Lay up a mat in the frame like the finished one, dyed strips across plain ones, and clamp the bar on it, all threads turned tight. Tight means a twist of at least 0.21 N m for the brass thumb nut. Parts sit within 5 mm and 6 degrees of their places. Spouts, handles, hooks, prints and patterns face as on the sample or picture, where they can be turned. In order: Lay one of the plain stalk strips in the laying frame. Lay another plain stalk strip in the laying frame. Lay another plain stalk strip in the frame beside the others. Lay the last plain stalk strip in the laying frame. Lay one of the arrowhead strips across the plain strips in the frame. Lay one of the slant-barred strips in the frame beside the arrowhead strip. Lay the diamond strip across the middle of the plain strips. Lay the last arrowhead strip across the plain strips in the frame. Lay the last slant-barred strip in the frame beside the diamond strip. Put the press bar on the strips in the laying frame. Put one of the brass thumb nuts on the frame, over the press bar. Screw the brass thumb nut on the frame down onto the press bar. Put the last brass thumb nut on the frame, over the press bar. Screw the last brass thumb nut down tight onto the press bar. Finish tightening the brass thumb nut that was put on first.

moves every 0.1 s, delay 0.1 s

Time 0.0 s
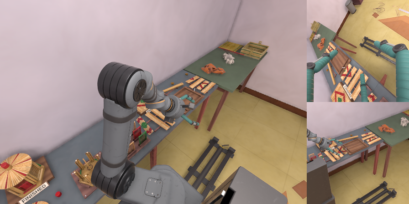C544 R549642380564568535544504410128e483549319 E454544

hold
B500498500
B500494500
B500489500
B500483500
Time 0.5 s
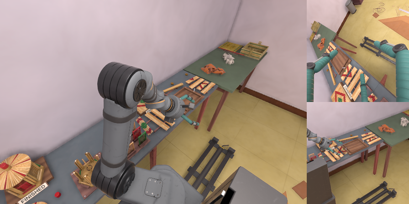C544 R549642381564568535544504410128e483548319 E454544

B500477500
B500471500
B500465500
B500460500
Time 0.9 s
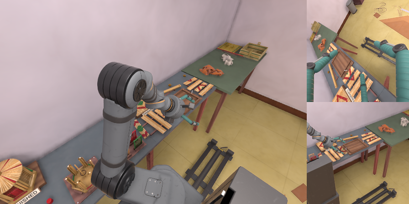C544 R549642381564568535544504410128e483548319 E454544

B500456500
B499452500
B499447500
B500443499
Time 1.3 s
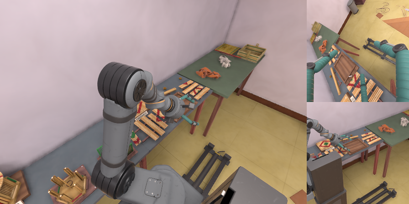C544 R549642381564568535544504410128e483548319 E454544

B500439499
B500436500
B500433500
B500431500
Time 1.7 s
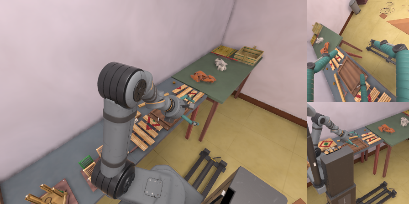C544 R549642381564568535544504410128e483548319 E454544

B500430500
B500427500
B500426500
B499425500
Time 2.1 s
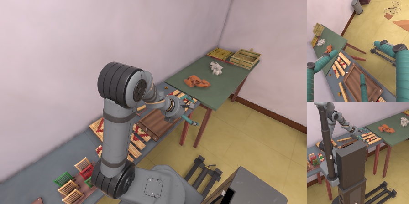C544 R549642380564568535544504410128e483549319 E454544

B499425499
B500426499
B500426500
B500428500
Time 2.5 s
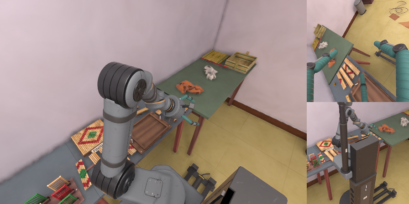C544 R549642380564568535544504410128e483548319 E454544

B500430500
B500431500
B500434500
B500437500
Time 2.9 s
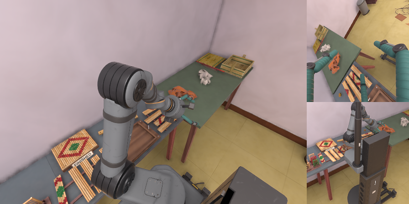C544 R549642380564568535544504410128e483548319 E454544

B500441500
B500445499
B500448499
B500452500
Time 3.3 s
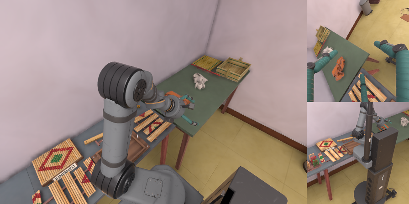C544 R549642380564568535544504410128e483548319 E454544

B500457500
B500462500
B500468500
B500473500
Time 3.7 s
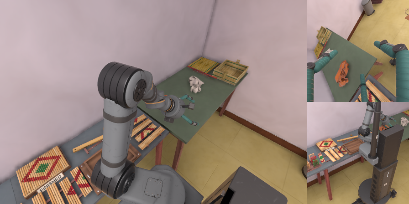C544 R549642380564568535544504410128e483549319 E454544

B500479500
B500484500
B500490500
hold
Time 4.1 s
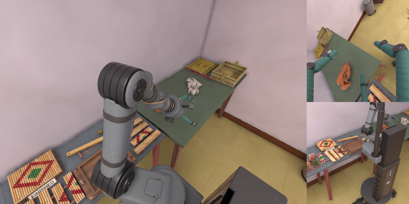C544 R549642380564568535544504410128e483549318 E454544

hold
hold
hold
hold
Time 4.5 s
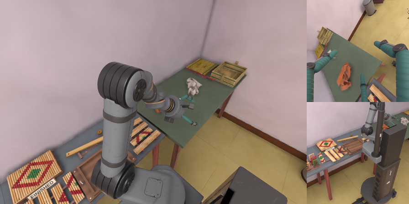C544 R549642380564568535544504410128e483548319 E454544

hold
R500495500e500495500
R500487500e500487500
R500480500e500480500
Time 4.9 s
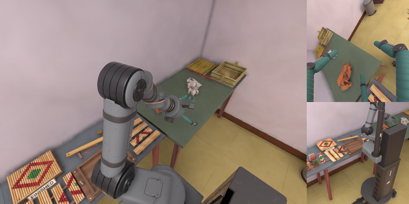C544 R549642380564568535544504410128e483548318 E454544

R500478500e500478500
R500480500e500479501
R500487500e501486501
hold
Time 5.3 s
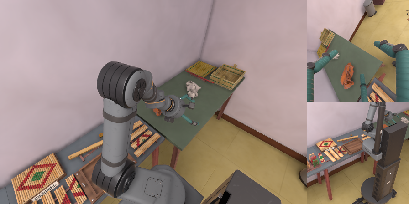C544 R549642380564568535544504410128e483548319 E454544

hold
hold
hold
hold
R500499500 E512505
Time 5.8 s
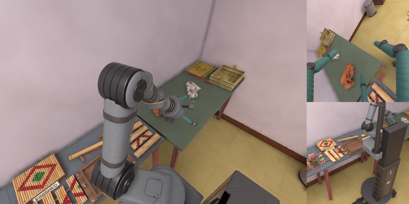C544 R549642380564568535544504410128e483549319 E454544

E538517
E572532
E602545
E617551
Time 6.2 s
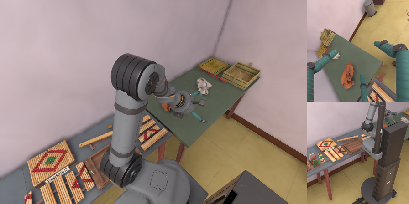C548 R575641370570568523527504404128e499547321 E465548

E613549
E590539
E555524
hold
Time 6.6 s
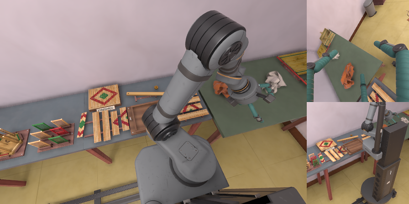C560 R627638326573568490482504402128e537544316 E491560

hold
hold
hold
hold
hold
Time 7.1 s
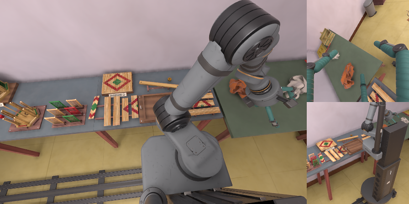C561 R632638320572568486477504403128e542544314 E494561

R497504502500500500460
R493509505500500500460
R488515509501500500460
R483521513503500500460
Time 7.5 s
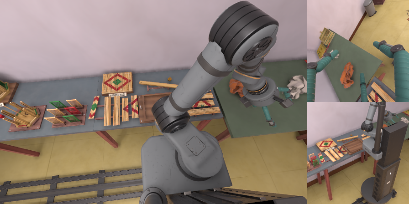C561 R630641322572568486477505403116e542545315 E494561

R478529517505500500460
R474534519506501500460
R472536521506501500460
R472536522506500500466
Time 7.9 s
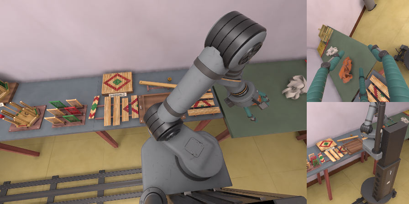C561 R619655330572569491476513404081e542553320 E494561

R472536522507500500500
R471537521507501500500
R471537521507501500500
R472537522507500500500
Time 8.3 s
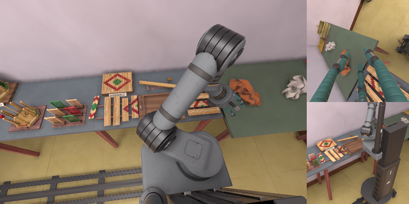C561 R607671339573569498475523406056e540564327 E494561

R472536522507500500500
R472537522506500500500
R473537521506500500500
R475537519506500500500
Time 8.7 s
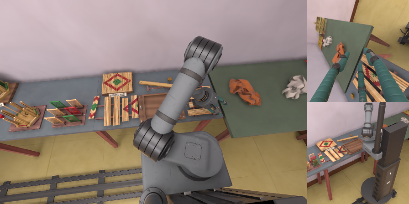C561 R595687349573568504475532409056e534579336 E494561

R481534514505500500500
R487530510
R493523505502499501500
R497515502501499501500
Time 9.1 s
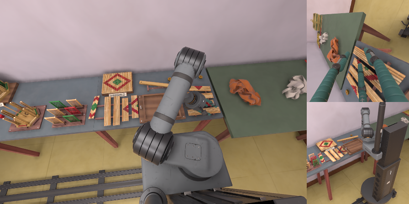C561 R588700353573568507475537410056e531592341 E494561

R500507500
hold
hold
hold
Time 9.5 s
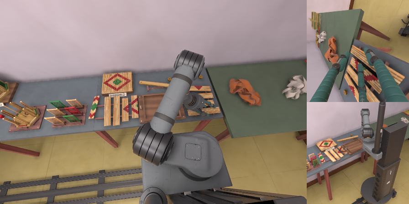C561 R588702353573568508475537410056e531593341 E494561

hold
R498503502
R497506504
R497510505500499500500
R497513505
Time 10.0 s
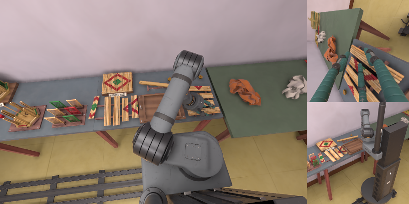C561 R588704354573568508475537410056e530595343 E494561

R498513504
R499511503501499500500
R499508501
R500505500
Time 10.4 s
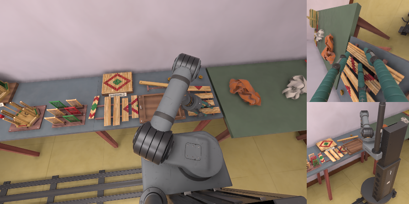C561 R587709356573568509476537410056e530600344 E494561

R500502500
hold
hold
R500500500500500500489
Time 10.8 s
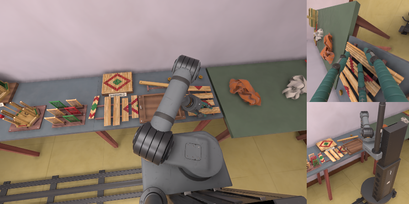C561 R587710356573568509477537410056e530601344 E494561

hold
hold
hold
hold
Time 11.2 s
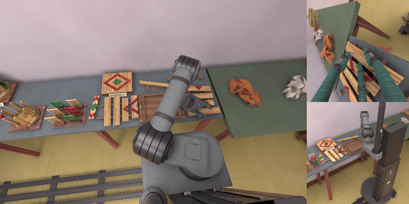C561 R587710356573568509477537410050e530601344 E494561

hold
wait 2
R500494500
R499487500
R496478501
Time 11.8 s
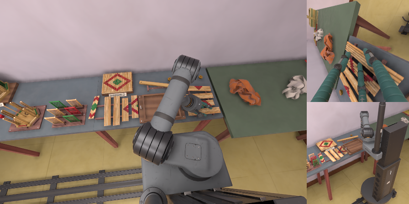C561 R587708356573568510477538410050e530598343 E494561

R491471502
R477472506
R463477510
R454487513499501500500
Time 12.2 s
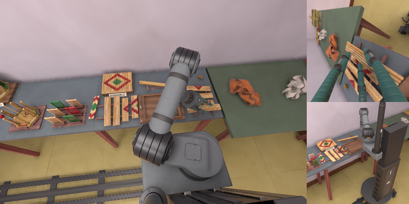C561 R579697358572568510477538410050e520587343 E494561

R450495515
R449500515
R449501514
R449501514500500500500
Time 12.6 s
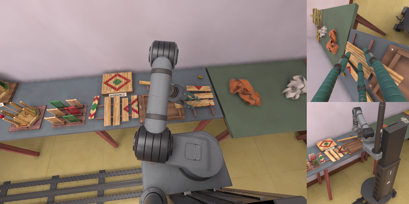C561 R558695364573568509476537410050e501586346 E494561

R448501515
R448501515
R449500515
R450501515
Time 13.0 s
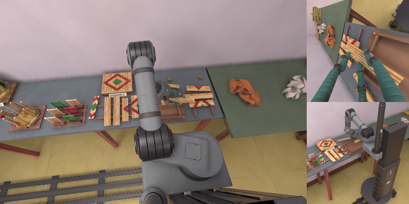C561 R536695369573568509476537410050e483588347 E494561

R452503514
R459509512
R468513510
R482514506
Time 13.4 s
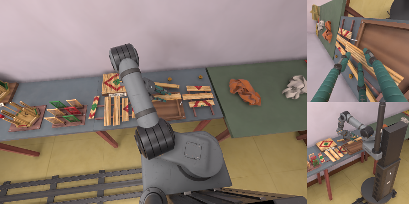C561 R516697375573568508476537410050e471594346 E494561

R493513502
R499508501
hold
hold
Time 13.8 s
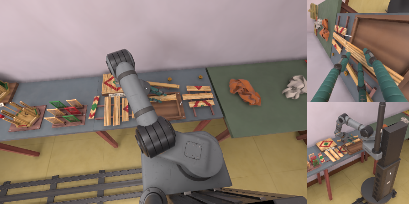C561 R513701376573568509476537410050e470597347 E494561

hold
hold
R500503500
R500506501500500501500
R500510502500500503500
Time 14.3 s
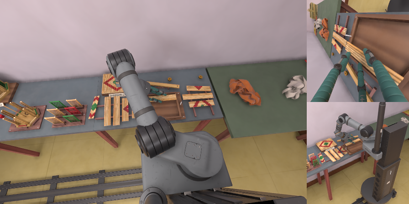C561 R513702376572568509476537410050e470598347 E494561

R501512503500500504500e506507500
R501511502e504507500
R500509500500499501500
R499507501
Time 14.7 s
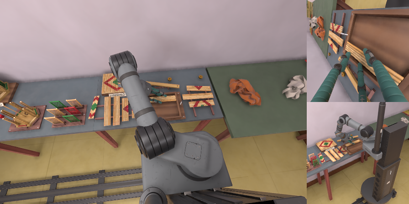C561 R513707377570571509475536410050e471601348 E494561

R500504501500500501510
R500501500500500501505
hold
hold
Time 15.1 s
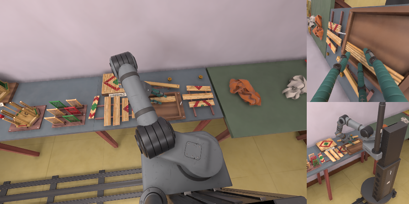C561 R513708377569572509475535410055e471601348 E494561

R500500500500501500500
R502499499505505500500
R503497498510510501500
R503496496513513502500
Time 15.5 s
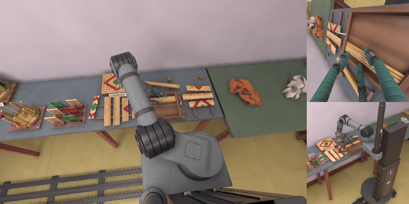C561 R514708376569571509470540413055e472601347 E494561

R503496496513514502500
R504497496512513501500
R503498497511512501500
R501499502507508501500
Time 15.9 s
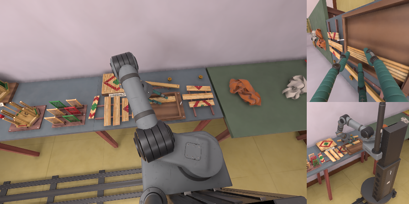C561 R515706375569572509453554430055e473599345 E494561

R499500508503503500500
R499500511
R499500511
R500500509
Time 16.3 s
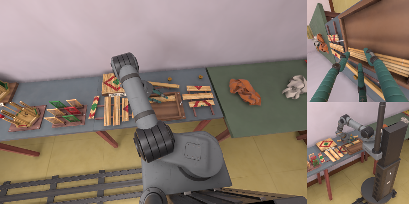C561 R515706378569571508450557435055e473601347 E494561

R500500505
hold
R500500501
hold
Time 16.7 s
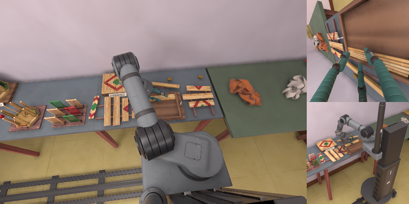C561 R515706380569571508450556434055e474601348 E494561

hold
R500500498
R500498495
R500493496
R499487498
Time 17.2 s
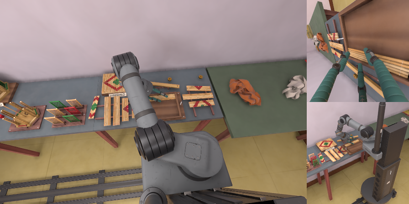C561 R515705379569572509450557435055e474599347 E494561

R492481497500498500500
R483477496499496500500
R475482494498491499500
R470490493497485498500
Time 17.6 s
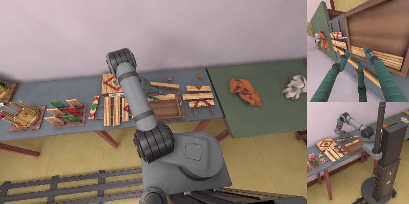C561 R508697377568572513455556430055e470592342 E494561

R470496493497482498500
R472498494497482498500
R473499494498482498500e483498476
R472500494498482498500e484499475
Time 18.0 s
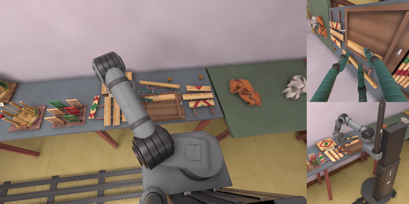C561 R496695374565570528477554419055e461590332 E494561

R472500494498482498500e485500477
R472500494497482498500
R473500494498482498500
R472500495498482497500
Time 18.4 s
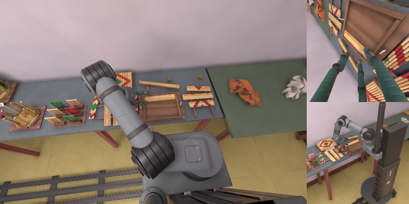C561 R484696372558570543502551414055e455590322 E494561

R472500494498482497500
R472500494499482497500
R472500494499482497500
R471500493499482497500
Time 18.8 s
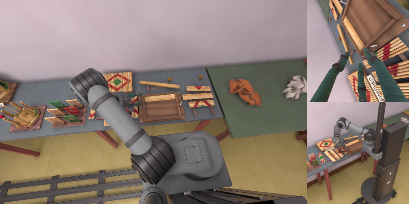C561 R471696369547568556527549417055e450590314 E494561

R471500494499482497500
R472500494499482497500
R472500494499482497500
R472500494500482497500
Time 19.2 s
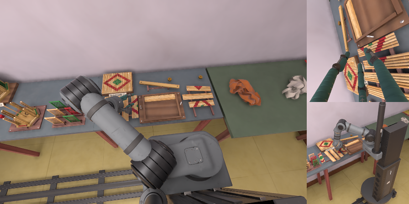C561 R459696366534567566551546427055e447589307 E494561

R472500493500482497500
R472500493500482497500
R471500494500481497500e493498492
R472500494501482497500e491499494
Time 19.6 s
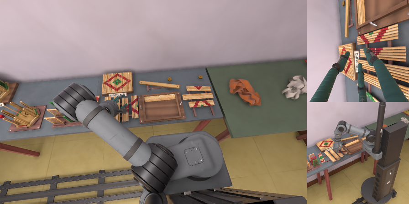C561 R446695363518566573571543444055e444589301 E494561

R472500494501482498500e494499494
R471500493501482498500
R471501493501482497500
R471503493501482497500
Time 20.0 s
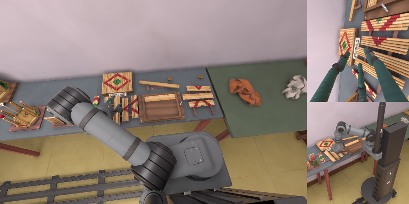C561 R434695360500564577585540466055e441590298 E494561

R472509493501486498500
R473513493501490499500
R482514495501494500500
R493513498
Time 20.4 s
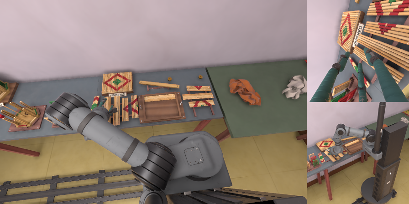C561 R424700358489563577590539481055e439595296 E494561

R499508500
hold
hold
hold
hold
